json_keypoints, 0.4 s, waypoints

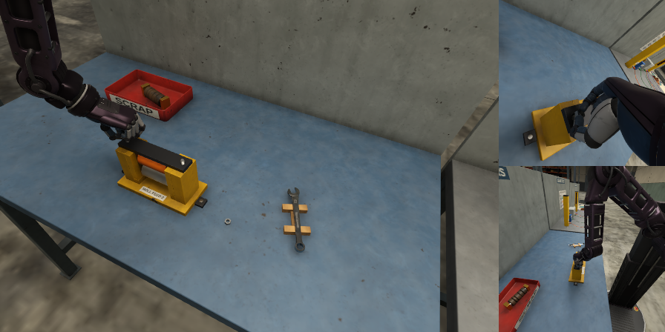R 151 -484 128, 0 -1 -100, -69 -72 0, 3, tips 15 27 90, 15 48 91, 5 37 53, -9 35 47, -18 35 43. Base. Camera -327 -205 573, 34 -60 -72, -84 -54 5
{"arm": {"points": [150.2, -483.0, 248.1, 158.5, -475.5, 128.1, 142.5, -492.1, 128.1], "thumb": [14.8, 27.1, 89.7], "index": [15.4, 48.1, 91.2], "middle": [5.2, 37.5, 53.2], "ring": [-8.7, 35.1, 47.2], "little": [-18.3, 35.0, 43.1]}, "base": [0.0, 0.0, 0.000]}

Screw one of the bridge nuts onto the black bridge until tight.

{"arm": {"points": [152.4, -479.0, 244.1, 162.7, -481.3, 124.2, 142.9, -478.5, 124.1], "thumb": [15.5, 33.0, 87.5], "index": [16.3, 41.4, 88.2], "middle": [5.2, 37.5, 53.1], "ring": [-8.9, 35.2, 46.9], "little": [-17.8, 34.2, 43.0]}, "base": [0.4, 0.0, 0.000]}
